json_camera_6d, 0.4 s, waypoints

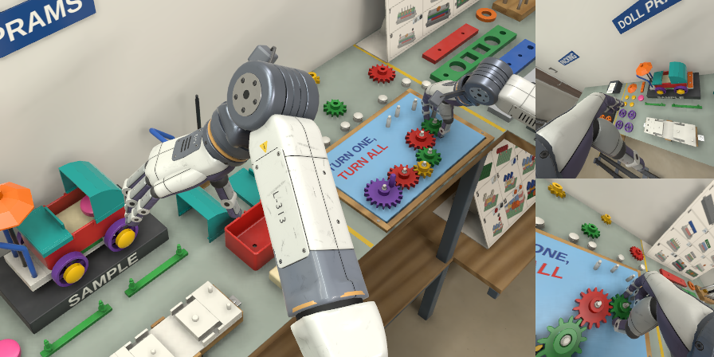R 368 -121 1548, -1 68 73, -40 -68 62, 27, tips 15 17 124, 15 74 125, 6 46 63, -10 43 56, -22 42 51. L -100 34 860, -1 68 73, 100 7 -5, 96, tips 15 12 123, 21 -106 124, 4 -106 125, -13 -107 122, -28 -104 102. Base. Camera 1074, 1 -68 -73
{"right": {"position": [0.368, -0.121, 1.548], "rotation": [-0.919, 0.282, -0.277, -0.395, -0.678, 0.620], "gripper": 0.027, "thumb": [0.015, 0.017, 0.124], "index": [0.015, 0.074, 0.125], "middle": [0.006, 0.046, 0.063], "ring": [-0.010, 0.043, 0.056], "little": [-0.022, 0.042, 0.051]}, "left": {"position": [-0.100, 0.034, 0.860], "rotation": [0.088, -0.730, 0.678, 0.996, 0.073, -0.051], "gripper": 0.096, "thumb": [0.015, 0.012, 0.123], "index": [0.021, -0.106, 0.124], "middle": [0.004, -0.106, 0.125], "ring": [-0.013, -0.107, 0.122], "little": [-0.028, -0.104, 0.102]}, "base": [0.000, 0.000, 0.000]}

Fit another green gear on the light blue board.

{"right": {"position": [0.368, -0.131, 1.538], "rotation": [-0.922, 0.276, -0.271, -0.387, -0.680, 0.622], "gripper": 0.033, "thumb": [0.015, 0.013, 0.124], "index": [0.015, 0.078, 0.125], "middle": [0.006, 0.045, 0.063], "ring": [-0.011, 0.044, 0.055], "little": [-0.022, 0.042, 0.050]}, "left": {"position": [-0.100, 0.034, 0.860], "rotation": [0.087, -0.730, 0.678, 0.996, 0.072, -0.051], "gripper": 0.096, "thumb": [0.015, 0.012, 0.123], "index": [0.021, -0.106, 0.124], "middle": [0.004, -0.106, 0.125], "ring": [-0.013, -0.107, 0.122], "little": [-0.028, -0.104, 0.102]}, "base": [0.000, 0.000, 0.000]}
